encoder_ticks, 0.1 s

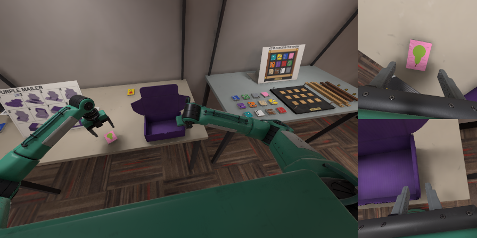R joints 51 36 -68 118 36 -92 67, 552 -119 891, 44 2 -90, 6 -100 1, 32. L joints 46 48 -47 94 63 -98 66, 599 350 870, 0 -1 -100, 53 -85 0, 86. Torso joints 661. Base. Camera 132 -12 1448, 63 -11 -77, -17 -99 0
2625,2453,1277,3393,2456,999,2806,32,2566,2594,1517,3122,2760,930,2794,86,661,0,0,2048

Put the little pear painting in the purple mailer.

2625,2453,1277,3393,2456,999,2806,32,2549,2586,1509,3102,2744,957,2778,86,661,0,0,2048
